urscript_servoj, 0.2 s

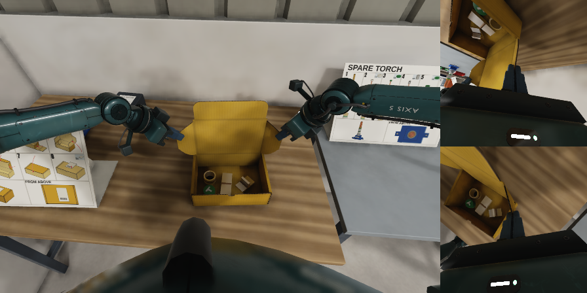R joints 87 56 -106 98 -97 43 5, 534 -234 197, 36 30 -88, 64 -77 0, 2. L joints 78 36 -98 85 94 -35 -18, 568 68 193, 31 -57 -76, 88 48 -1, 2. Torso joints 496. Base. Head -6 48. Camera 107 -8 643, 67 -7 -74, -10 -99 0
servoj([1.5186, 0.9832, -1.8572, 1.7172, -1.6897, 0.7568, 0.0790]) # right
rq_move(251) # right
servoj([1.3618, 0.6315, -1.7047, 1.4808, 1.6382, -0.6177, -0.3147]) # left
rq_move(251) # left
set_torso([0.496])
set_base([0.000, 0.000, 0.0000])
set_head([-0.1043, 0.8363])

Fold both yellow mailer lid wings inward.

servoj([1.5229, 0.9494, -1.8752, 1.8086, -1.9712, 0.8295, 0.6175]) # right
rq_move(255) # right
servoj([1.3922, 0.6308, -1.7602, 1.5306, 1.5057, -0.5757, -0.0858]) # left
rq_move(255) # left
set_torso([0.497])
set_base([0.000, 0.000, -0.0002])
